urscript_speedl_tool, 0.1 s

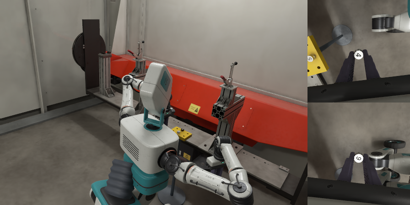R 388 869 951, 0 100 0, -92 0 -40, 23. L 124 829 1383, 0 100 0, -77 0 -63, 23. Base. Camera 1043, 3 41 91, 100 -7 0

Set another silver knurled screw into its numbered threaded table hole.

speedl(in_tool([0.000, 0.000, 0.000, 0.00, 0.00, 0.00]), a=5) # right
rq_move(226) # right
speedl(in_tool([0.000, 0.000, 0.000, 0.00, 0.00, 0.00]), a=5) # left
rq_move(228) # left
set_base([0.219, -0.001, 0.20])
